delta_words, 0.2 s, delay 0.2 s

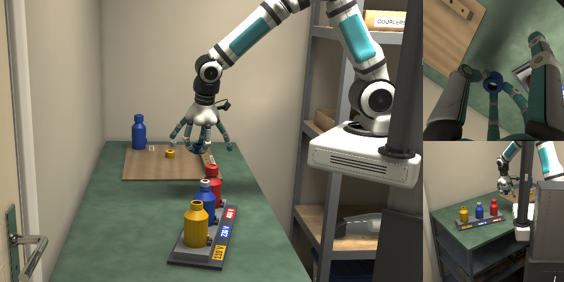R -22 411 1381, -8 98 19, -21 17 -96, 33, tips 0 -24 146, 93 -30 143, 15 20 146, -14 20 146, -94 -30 144. Base. Camera 581, 1 27 96, 100 -4 0

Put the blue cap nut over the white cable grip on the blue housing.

R right 12 up 19 near 118 tipaway 0 close 15t500519490i497501502m488485490r512484490l500500500 B500500500
